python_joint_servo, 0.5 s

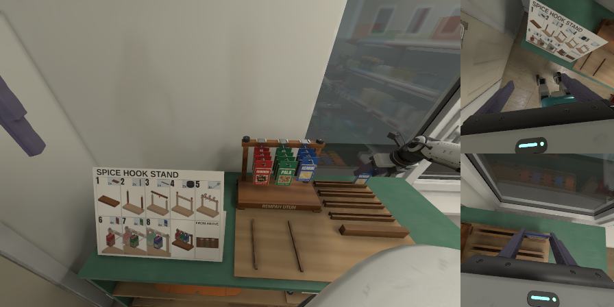R joints 122 96 -148 46 -61 43 -25, 313 -850 877, 41 -26 -87, -54 -84 0, 67. L joints 149 25 -119 82 141 -100 47, 414 151 1279, 0 0 -100, 0 -100 0, 128. Torso joints 401. Base. Head -30 36. Camera 146 -44 1386, 70 -41 -59, -50 -87 0
right.servo_j([2.137, 1.667, -2.578, 0.806, -1.069, 0.745, -0.437])
right.gripper.move(0.067)
left.servo_j([2.602, 0.438, -2.076, 1.426, 2.452, -1.753, 0.826])
left.gripper.move(0.128)
torso.move(0.401)
base.move(0.000, 0.000, 0.000)
head.move(-0.525, 0.628)

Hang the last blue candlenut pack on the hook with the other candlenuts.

right.servo_j([2.074, 1.687, -2.444, 0.830, -1.153, 0.781, -0.402])
right.gripper.move(0.054)
left.servo_j([2.603, 0.438, -2.076, 1.424, 2.453, -1.755, 0.825])
head.move(-0.523, 0.628)
